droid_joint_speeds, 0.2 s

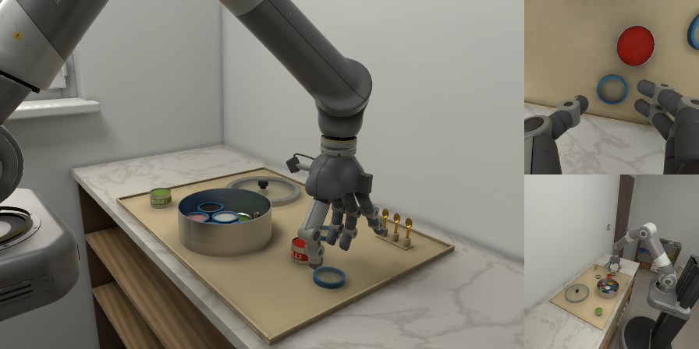R joints 1 32 -24 105 3 54 -55, 558 -189 935, 0 -1 -100, 99 12 0, 67, tips 0 -46 176, 30 44 178, 0 45 179, -30 118 163. Torso joints 761. Base. Camera 25 -630 1300, 61 73 -32, 77 -64 1

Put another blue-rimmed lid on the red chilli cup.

[0.11, 0.15, 0.10, 0.01, 0.17, -0.17, -0.07, 0.55, 0.000, 0.000, 0.000, 0.000, 0.000, 0.000, 0.000, 0.000, 0.000, 0.000, 0.007, -0.002, 0.000, 0.000, 0.000, 0.00]
